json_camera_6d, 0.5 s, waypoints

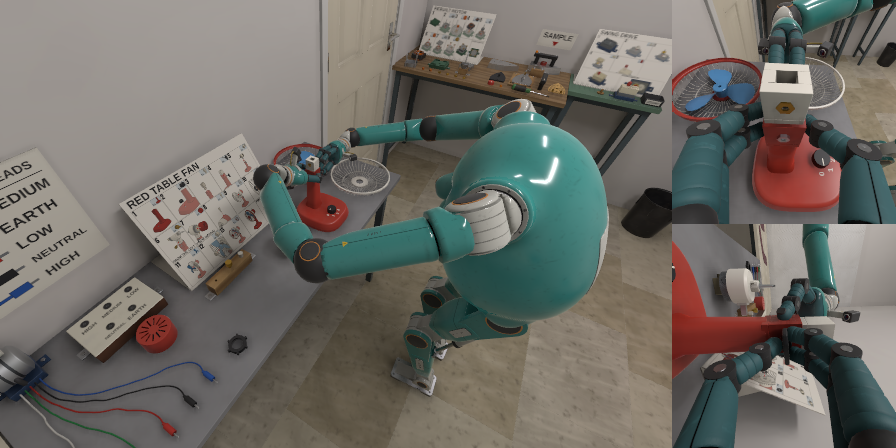R -59 -190 1061, -51 60 -61, 5 -69 -72, 2, tips 0 -10 145, 12 9 147, -12 10 146. L -79 -167 1032, 44 -20 88, 86 38 -34, 30, tips 0 24 145, 12 -23 146, -12 -23 146. Base. Camera 796, 2 -70 -71
{"right": {"position": [-0.059, -0.190, 1.061], "rotation": [0.859, 0.396, -0.324, 0.047, -0.692, -0.721], "gripper": 0.002, "thumb": [0.000, -0.010, 0.145], "index": [0.012, 0.009, 0.147], "middle": [-0.012, 0.010, 0.146]}, "left": {"position": [-0.079, -0.167, 1.032], "rotation": [0.266, -0.903, -0.337, 0.859, 0.381, -0.343], "gripper": 0.030, "thumb": [0.000, 0.024, 0.145], "index": [0.012, -0.023, 0.146], "middle": [-0.012, -0.023, 0.146]}, "base": [0.000, 0.000, 0.000]}

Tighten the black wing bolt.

{"right": {"position": [-0.057, -0.190, 1.061], "rotation": [0.775, 0.002, -0.633, -0.382, -0.796, -0.470], "gripper": 0.000, "thumb": [0.000, 0.015, 0.131], "index": [0.012, -0.011, 0.137], "middle": [-0.012, -0.010, 0.137]}, "left": {"position": [-0.079, -0.167, 1.034], "rotation": [0.267, -0.904, -0.336, 0.858, 0.381, -0.345], "gripper": 0.015, "thumb": [0.000, -0.002, 0.134], "index": [0.012, -0.004, 0.140], "middle": [-0.012, -0.001, 0.137]}, "base": [0.000, 0.000, 0.000]}
